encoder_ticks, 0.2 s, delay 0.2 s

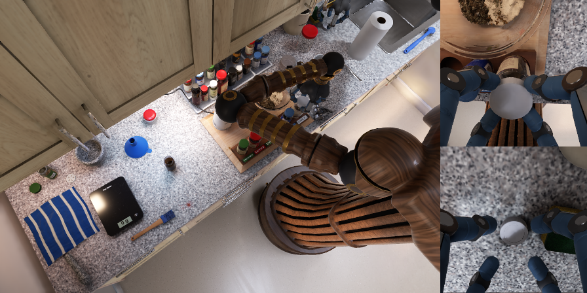R joints 54 82 -112 63 92 -67 56, 760 -545 61, 0 0 -100, 71 -70 0, 64, tips 0 -42 179, 42 0 178, 0 42 179, -42 0 178. L joints 23 74 -101 126 69 -94 -120, 438 -27 165, 3 6 -100, 71 -70 -1, 47, tips 0 31 177, 36 -1 179, 2 -36 177, -30 -1 176. Torso joints 522. Base. Camera 167 689 1333, 25 -22 -94, -59 -81 3
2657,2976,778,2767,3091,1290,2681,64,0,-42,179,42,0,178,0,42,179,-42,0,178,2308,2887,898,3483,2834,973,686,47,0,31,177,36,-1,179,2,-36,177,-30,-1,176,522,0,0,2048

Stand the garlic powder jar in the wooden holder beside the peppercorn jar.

2657,2976,778,2766,3091,1290,2681,65,0,-42,179,43,0,178,0,42,179,-42,0,179,2310,2879,885,3478,2819,981,683,32,-1,5,163,-7,-2,152,0,5,152,11,-1,148,522,0,0,2048
